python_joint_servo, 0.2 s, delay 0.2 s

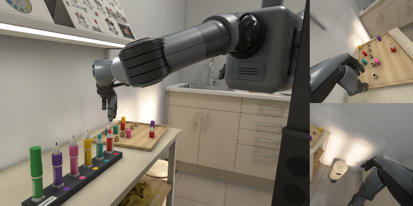R joints 48 147 -79 130 -48 22 159, 380 -424 282, 0 -1 -100, 100 -1 0, 96, tips 17 -13 122, 29 106 123, 6 107 125, -18 107 121. L joints 7 73 -19 116 75 -51 -9, 522 306 128, -1 0 -100, -77 64 1, 32, tips 17 -22 123, 26 -71 125, 6 -71 124, -13 -40 66. Torso joints 684. Base. Camera -230 814 358, 69 -70 -18, -71 -71 4
right.servo_j([0.833, 2.559, -1.371, 2.267, -0.845, 0.380, 2.768])
right.gripper.move(0.096)
right.move_thumb(0.017, -0.013, 0.122)
right.move_index(0.029, 0.106, 0.123)
right.move_middle(0.006, 0.107, 0.125)
right.move_ring(-0.018, 0.107, 0.121)
left.servo_j([0.119, 1.267, -0.332, 2.032, 1.308, -0.894, -0.162])
left.gripper.move(0.032)
left.move_thumb(0.017, -0.022, 0.123)
left.move_index(0.026, -0.071, 0.125)
left.move_middle(0.006, -0.071, 0.124)
left.move_ring(-0.013, -0.040, 0.066)
torso.move(0.684)
base.move(0.000, 0.000, 0.000)

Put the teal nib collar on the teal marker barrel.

right.servo_j([0.835, 2.559, -1.373, 2.267, -0.844, 0.380, 2.766])
left.servo_j([0.477, 0.995, -0.557, 1.695, 1.275, -0.972, -0.315])
